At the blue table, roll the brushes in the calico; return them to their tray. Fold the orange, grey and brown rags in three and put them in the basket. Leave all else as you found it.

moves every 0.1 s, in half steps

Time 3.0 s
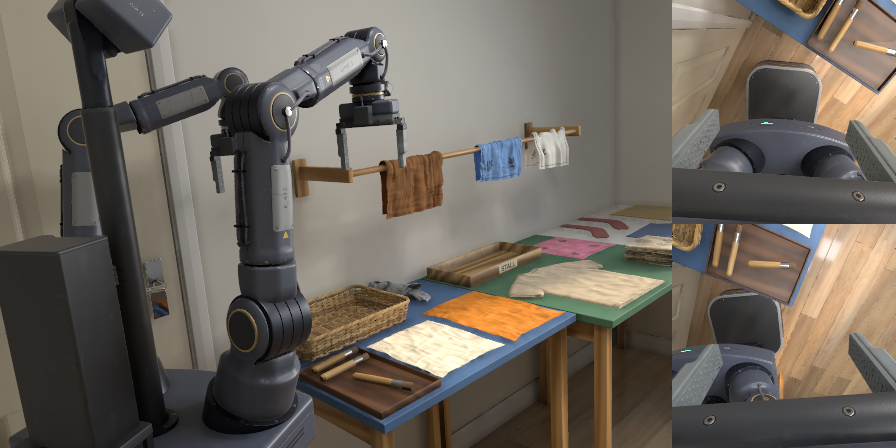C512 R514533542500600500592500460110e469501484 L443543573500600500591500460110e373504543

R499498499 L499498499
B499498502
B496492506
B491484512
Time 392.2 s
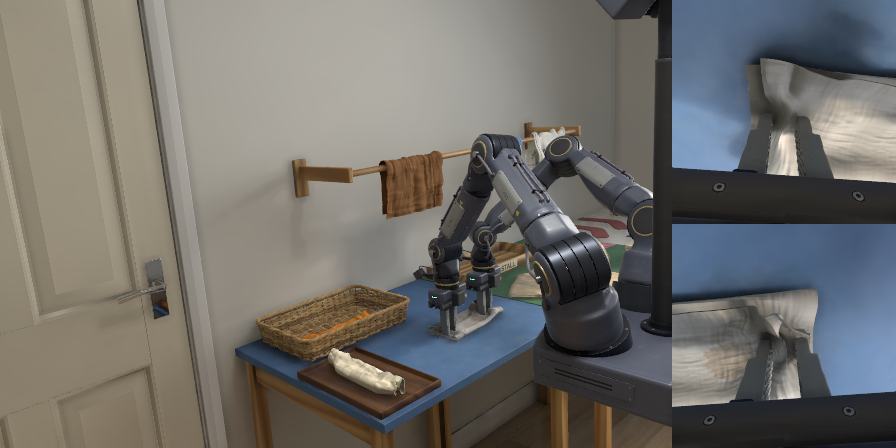C512 R594658652500600501573499569020e654549650 L562658621500600500572500569020e587536581

R500504497500500500497 L500502497501500499497
hold
R501504499500500500497 L501502499500500500497
hold
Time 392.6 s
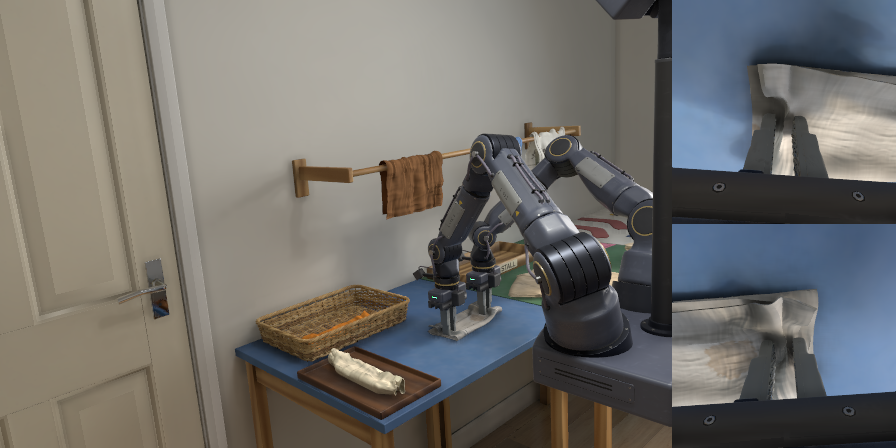C512 R594658652500600501573499569015e654549650 L562658621500600500572500569014e586536581

R503504497500500500497 L501502499500500500497
hold
R501504499500500500497 L500502497500500500497
hold
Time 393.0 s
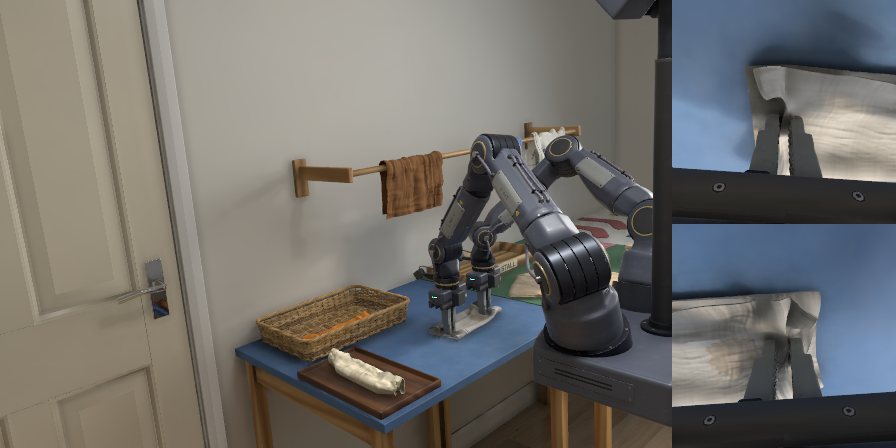C512 R593658652499600501573500569011e654549650 L562658621500600500572500569008e586536581

R504504498499500499497 L498502496500500500497
hold
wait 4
R506506500 L497502494
L498502496
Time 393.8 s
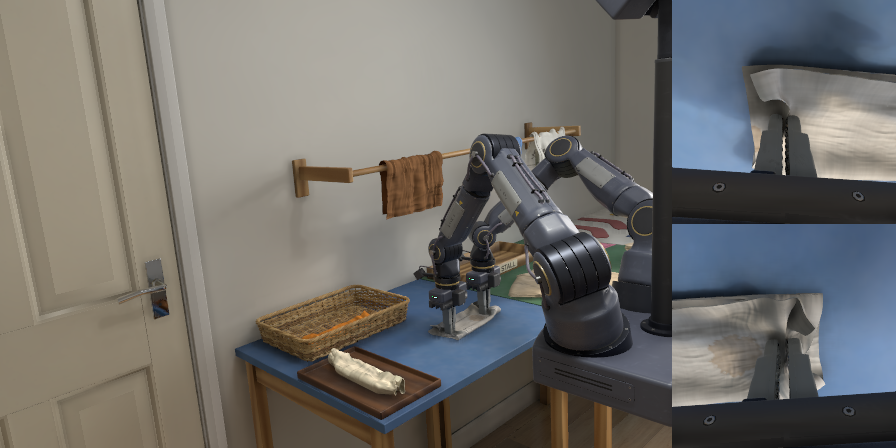C512 R593658651499600500573501569007e654549650 L562658622500600501573499569003e586536581

R504504498
L498502496
R501506499 L500502497
R500506497501500499500 L501502499
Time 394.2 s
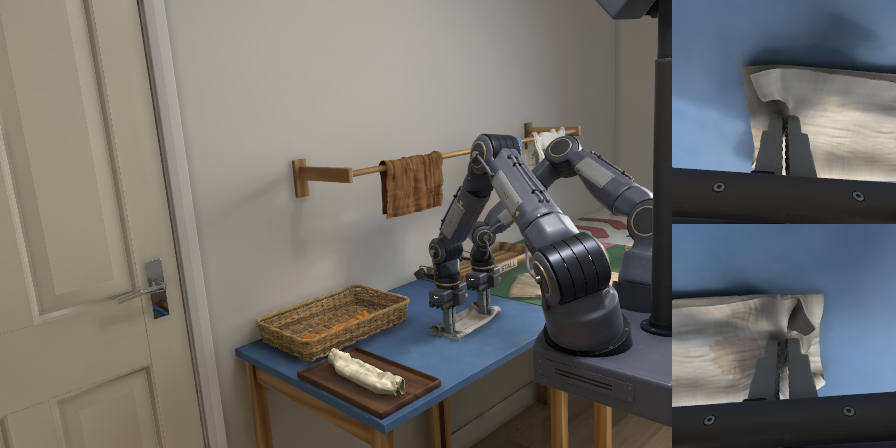C512 R593658651499600500573500569006e654549650 L563658622500600501572499569003e586536581

R501504496501500499497 L501502499
R500504494 L501502499
L503502500
R498504496
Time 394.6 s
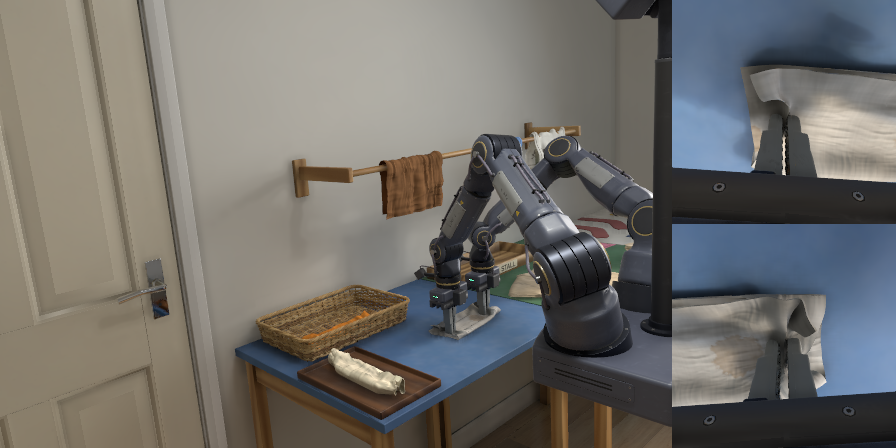C512 R593658651500600501573499569003e653549650 L563658622500600500572500569003e587537581

R497504494 L504502501
hold
hold
R498504496500500500508 L503502500
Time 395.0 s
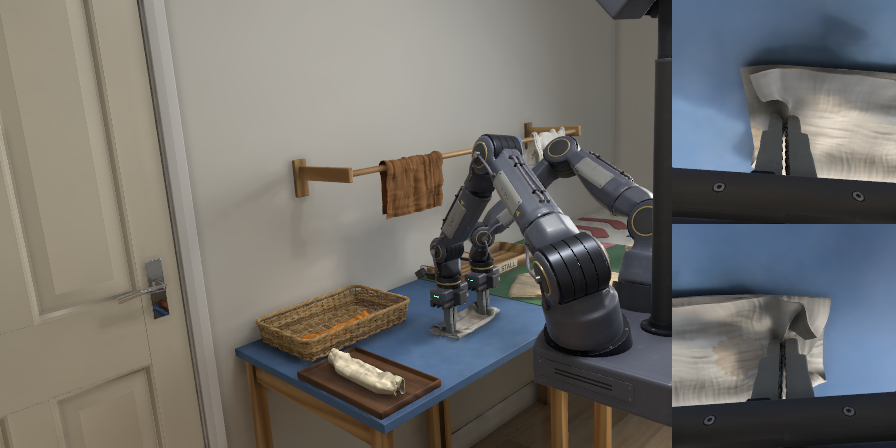C512 R592658651500600501573499569003e652549650 L563658622500600500572500569003e587537581

hold
hold
hold
hold
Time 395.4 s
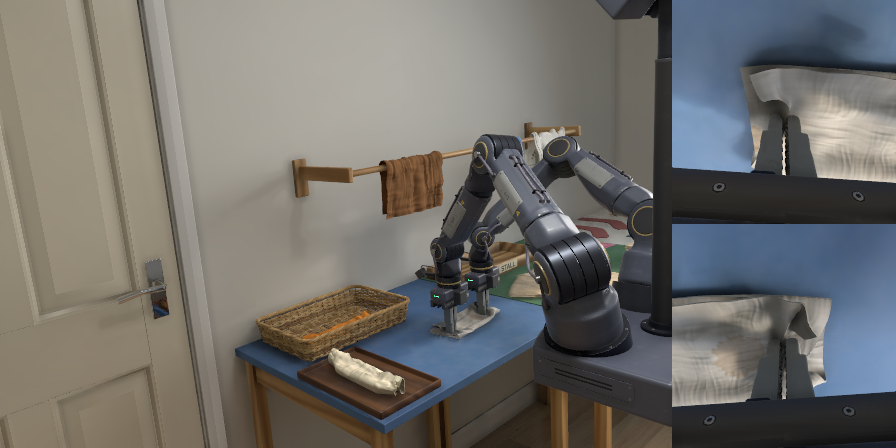C512 R592658651500600501573499569003e652549650 L563658623500600500572500569003e588537581

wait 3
R500504497499500501540 L500502497501500499540
R503502500499500501540 L497500494501500499540
R507502501499500501540 L494500492501500499540
R510502504500500503540 L491500489501500499540
